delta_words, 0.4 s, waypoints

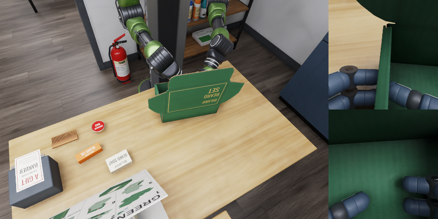R 67 676 475, 2 93 -36, -97 -6 -23, 32, tips 0 -23 124, 12 27 130, -12 27 126. L 219 648 490, 20 67 -72, -97 5 -23, 3, tips 0 9 124, 12 -11 127, -12 -11 127. Base. Camera 1517, 1 82 57, 100 -1 0

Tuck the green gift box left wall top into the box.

R left 2 down 16 away 4 tipaway 1 open 6t500495505i500500500m500500505 L down 26 away 2 cw 1 tipleft 1 close 3t500496499i500506498m500505499
